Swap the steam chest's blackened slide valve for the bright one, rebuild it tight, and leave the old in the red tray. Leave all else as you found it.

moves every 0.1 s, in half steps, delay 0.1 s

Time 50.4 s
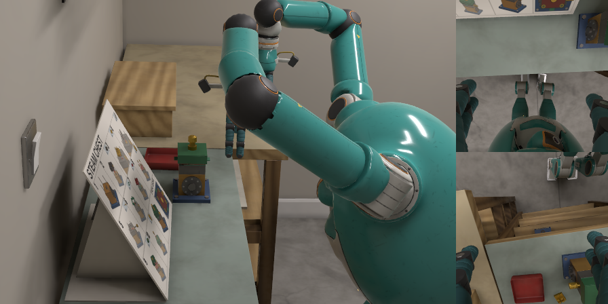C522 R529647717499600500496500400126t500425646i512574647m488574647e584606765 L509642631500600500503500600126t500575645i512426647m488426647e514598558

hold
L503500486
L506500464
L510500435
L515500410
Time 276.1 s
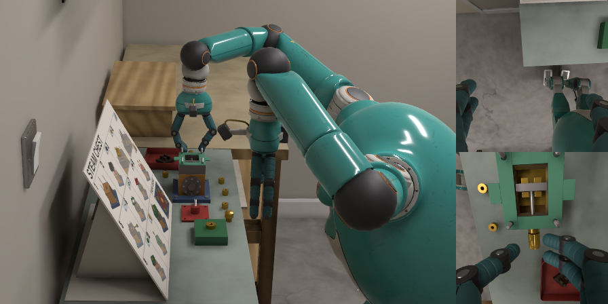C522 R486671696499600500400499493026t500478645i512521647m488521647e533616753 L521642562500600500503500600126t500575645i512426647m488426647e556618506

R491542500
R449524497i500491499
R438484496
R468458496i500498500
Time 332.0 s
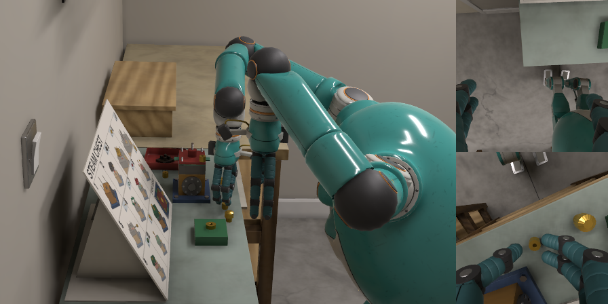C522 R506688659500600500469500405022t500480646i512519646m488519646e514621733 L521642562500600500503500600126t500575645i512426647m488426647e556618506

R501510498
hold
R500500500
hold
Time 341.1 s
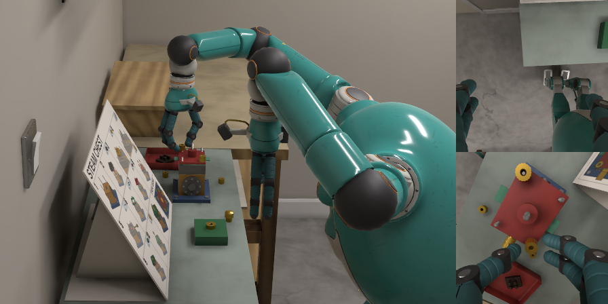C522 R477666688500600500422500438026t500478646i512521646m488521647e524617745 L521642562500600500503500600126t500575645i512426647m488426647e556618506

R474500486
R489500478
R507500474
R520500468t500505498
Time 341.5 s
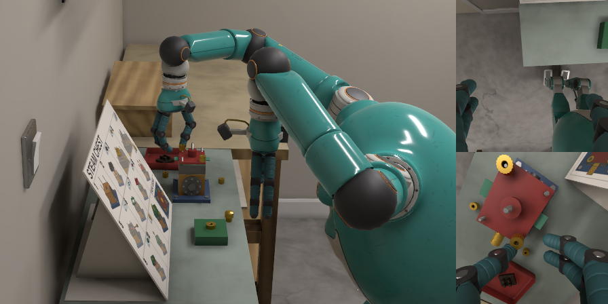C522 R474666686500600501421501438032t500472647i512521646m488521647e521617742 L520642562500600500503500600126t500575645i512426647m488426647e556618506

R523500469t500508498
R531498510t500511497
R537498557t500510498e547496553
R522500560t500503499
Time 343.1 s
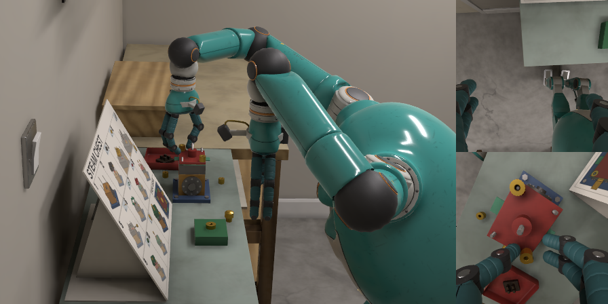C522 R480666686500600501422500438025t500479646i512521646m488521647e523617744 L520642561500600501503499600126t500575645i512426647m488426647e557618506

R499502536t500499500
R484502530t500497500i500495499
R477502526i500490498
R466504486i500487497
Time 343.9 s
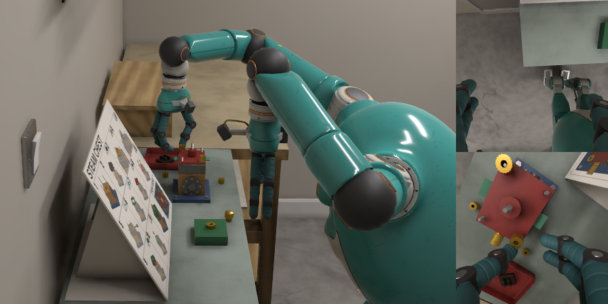C522 R473666686500600501421501438030t500472646i512518645m488521647e521618742 L520642562500600500503500600126t500575645i512426647m488426647e556618506

R526500469t500508499
R531500510t500511499
R537500558t500510498
R521500562t500502499
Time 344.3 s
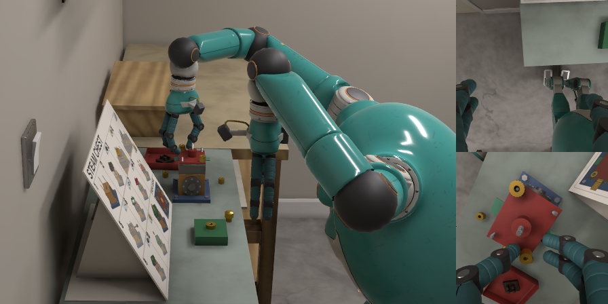C522 R479666686500600501422500438025t500479646i512521646m488521647e523616743 L520642561500600501503499600126t500575645i512426647m488426647e556618506

R500500538t500498500
R484502530
R478502524i500489498
R466502486i500486498
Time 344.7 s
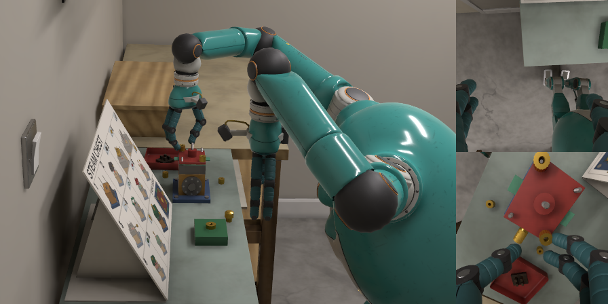C522 R479666693500600500422500438030t500478645i512530648m488521647e528618750 L520642561500600500503500600126t500575645i512426647m488426647e557618506

R460500444i500488497e454494446
R478500440i500496499e466490454
R503500461i500502500
R520500468
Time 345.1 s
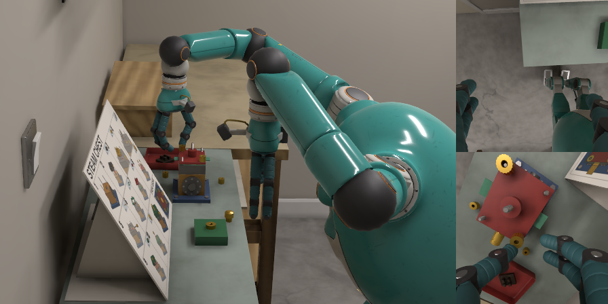C522 R473666686500600501421501438029t500473646i512518646m488521647e522617742 L520642562500600500503500600126t500575645i512426647m488426647e556618506

R526500469t500508499i500503501
R533500511t500511498
R537500557t500510498
R521500562t500503499
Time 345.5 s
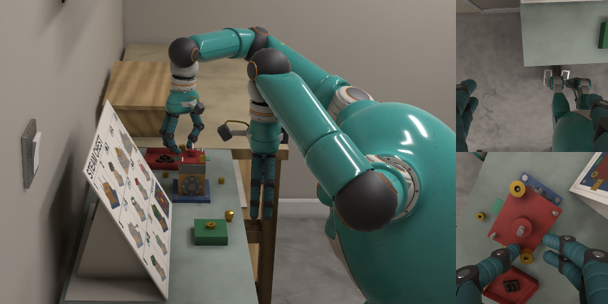C522 R480666686500600501422500438025t500479645i512521647m488521647e523617743 L520642561500600501503500600126t500575645i512426647m488426647e557618506

R498500538t500499500
R484502530t500497501i500495499m500497499
R478504524i500490498
R466502486i500487497
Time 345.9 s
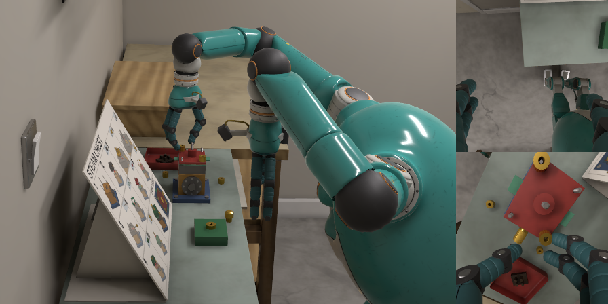C522 R479666693499600500422499438029t500479645i512530648m488521647e528618749 L520642561500600500503500600126t500575645i512426647m488426647e557618506

R460500444i500488497e456492447
R477500442i500496499
R504500463i500501501
R520500468t500504499i500503501
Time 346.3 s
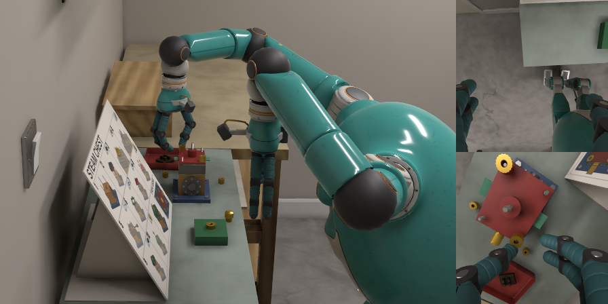C522 R473666686500600501421501438029t500473647i512518646m488521647e522617742 L520642562500600500503500600126t500575645i512426647m488426647e556618506

R526500464t500507498
R527500487t500510497
R529500518t500510497
R512500532t500502500
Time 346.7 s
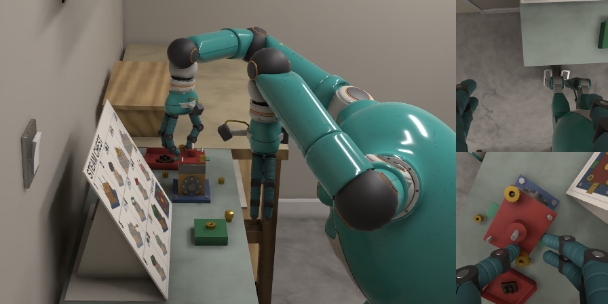C522 R479666683500600501422500438025t500478645i512520646m488521647e522616742 L521642561500600500503500600126t500575645i512426647m488426647e557618506

R491500525t500499501
R487500511
Rt500498500
Rt500499500
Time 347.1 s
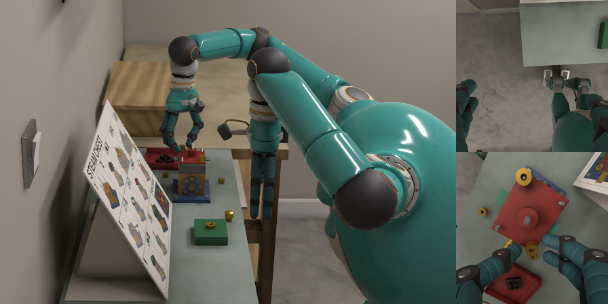C522 R478666687500600500421500438025t500479645i512521646m488521647e524617745 L520642561500600500503500600126t500575645i512426647m488426647e557618506

hold
R502500501
R503500504
R505500507
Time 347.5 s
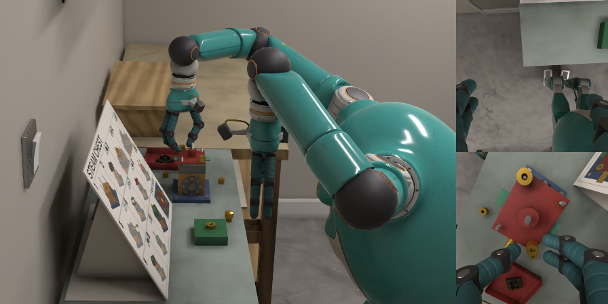C522 R479666687500600500422500438025t500478645i512521646m488521647e524617745 L521642562500600500503500600126t500575645i512426647m488426647e557618506

R516502513
R522500519
R508500523
R493502526
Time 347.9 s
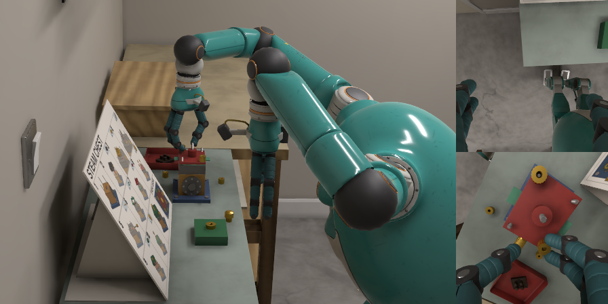C522 R481666690499600500422499438029t500478645i512525647m488523647e527617748 L521642561500600500503500600126t500575645i512426647m488426647e557618506

R484502530i500494499
R479502527i500490498
R468504487i500487497e478496474
R460502444i500488497e458492448
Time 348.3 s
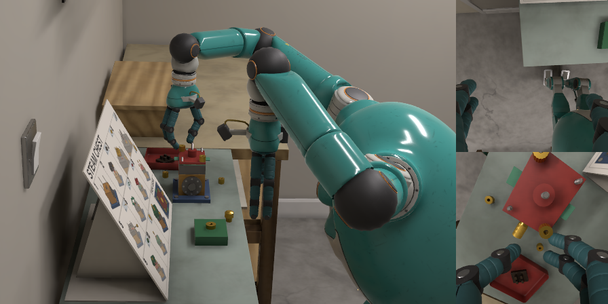C522 R478666694500600500421500438027t500478645i512525647m488521647e527618750 L520642562500600500503500600126t500575645i512426647m488426647e557618506

R477498442i500496499
R502500462i500502501
R520500468
R526500469t500508499
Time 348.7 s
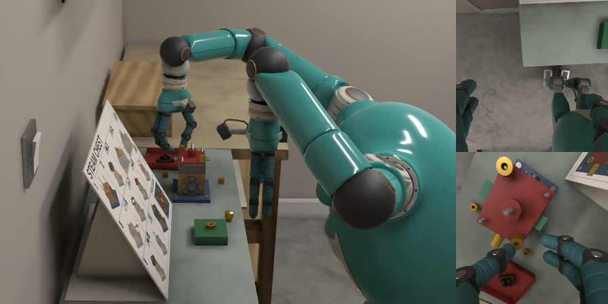C522 R474666686500600501422501438032t500471647i512519646m488521647e521617742 L520642562500600500503500600126t500575645i512426647m488426647e556618506

R532500508t500511498
R537500557t500510498i500501500
R521500562t500503499
R498500538t500499500
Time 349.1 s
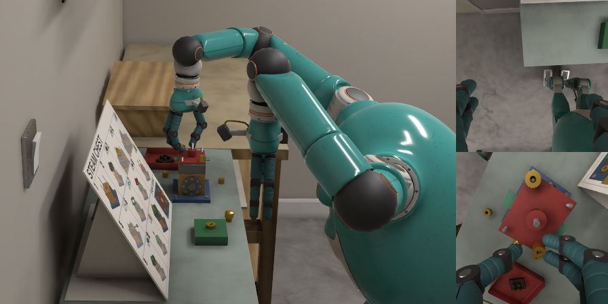C522 R481666690499600500422499438025t500481645i512522647m488523647e526617747 L520642561500600500503500600126t500575645i512426647m488426647e557618506

R484502530t500497500i500495499
R478502524i500490498
R466502486i500487498
R460502444i500488497e456492447
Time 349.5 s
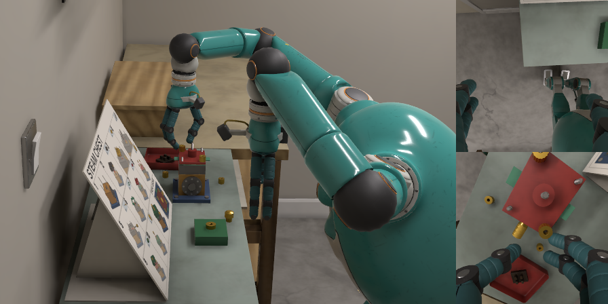C522 R477666694500600500421500438027t500478645i512525647m488521647e528618749 L520642562500600500503500600126t500575645i512426647m488426647e556618506

R477500442i500497499
R505498462i500501500
R520500468i500503501
R526500469t500508499
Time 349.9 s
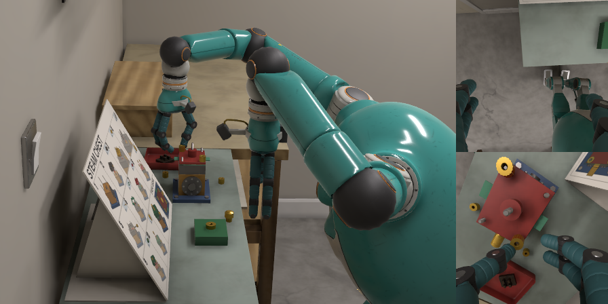C522 R474666686500600501422501438032t500470646i512519646m488521647e521617742 L520642562500600500503500600126t500575645i512426647m488426647e556618506

R534498509t500511499
R537500557t500510498i500501500
R521502562t500503499
R498500538t500499500
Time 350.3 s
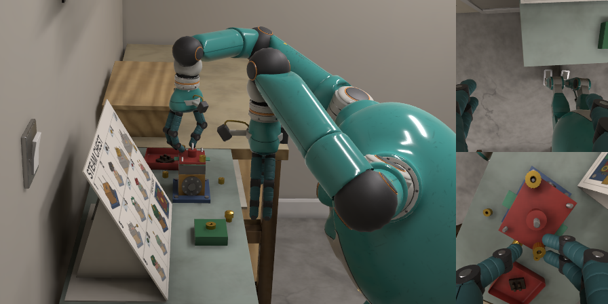C522 R481666690499600500422499438025t500480645i512522647m488523647e526617747 L521642561500600500503500600126t500575645i512426647m488426647e557618506

R484500530t500497501
R478502524i500490498
R466502486i500487498
R460502444i500488498e454494446
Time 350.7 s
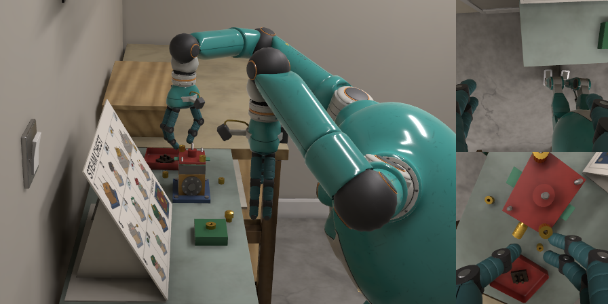C522 R478666694500600500421500438027t500478646i512525647m488521647e528618750 L520642562500600500503500600126t500575645i512426647m488426647e556618506

R477500442i500496499e467490455
R502500462i500501500
R520500468t500504499
R528498470t500507498i500503501
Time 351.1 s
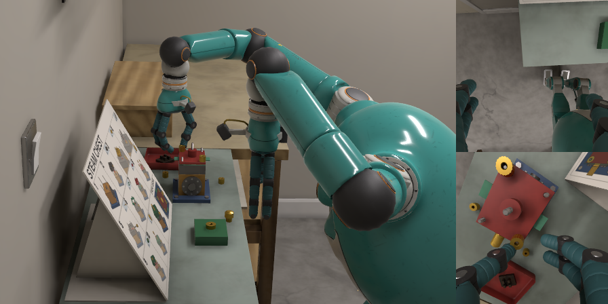C522 R474666686500600501421501438032t500471647i512519646m488521647e521617742 L520642562500600500503500600126t500575645i512426647m488426647e556618506

R534498509t500511498
R537500554t500510497i500501500
R522502560t500503499
R498500538t500499500
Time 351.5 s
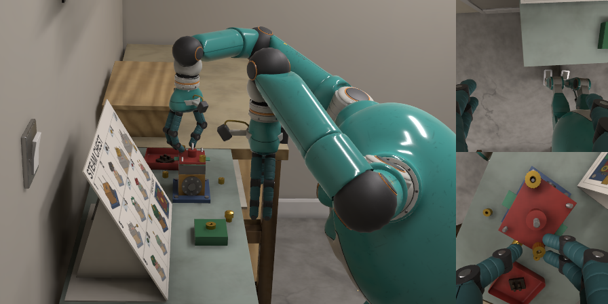C522 R481666689499600500422499438025t500481645i512522647m488523647e526617747 L521642561500600500503500600126t500575645i512426647m488426647e556618506

R484500530t500497501
R477502526i500490498
R465502488i500487498
R460502444i500488498e456492447
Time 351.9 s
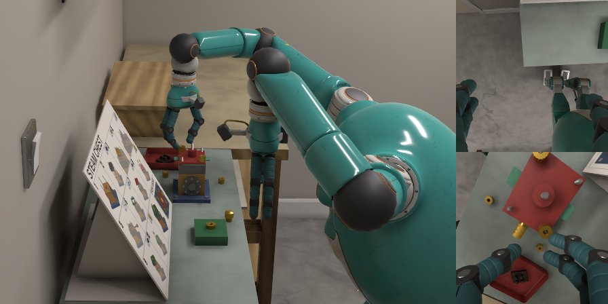C522 R477666694500600500421500438027t500478645i512525647m488521647e528618749 L520642562500600500503500600126t500575645i512426647m488426647e556618506

R478500440i500497499
R503498461i500501500
R520500468i500503501
R528500470t500507499
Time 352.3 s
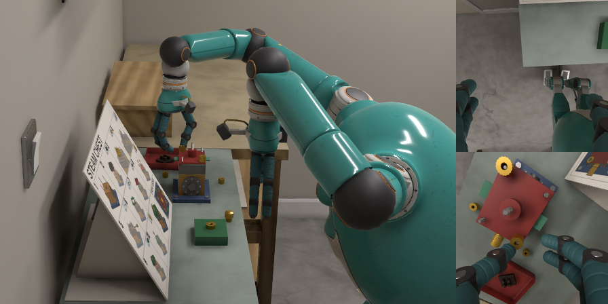C522 R474666686500600501422501438032t500471647i512519646m488521647e521617742 L520642562500600500503500600126t500575645i512426647m488426647e556618506

R535498507t500511498
R538498555t500510498i500501500
R522502560t500503499
R498502538t500499500
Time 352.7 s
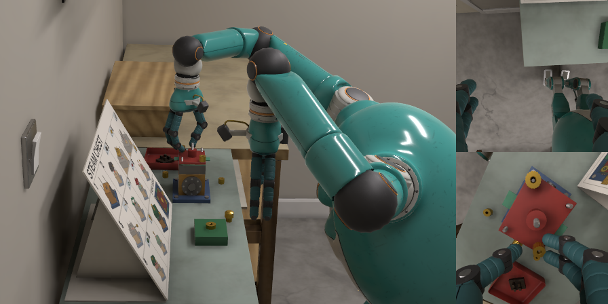C522 R481666689499600500422499438025t500480645i512522647m488523647e526617747 L521642561500600500503500600126t500575645i512426647m488426647e557618506

R482502529
R476502532t500498500i500492498
R471502512i500488497
R473502479t500499500i500488497
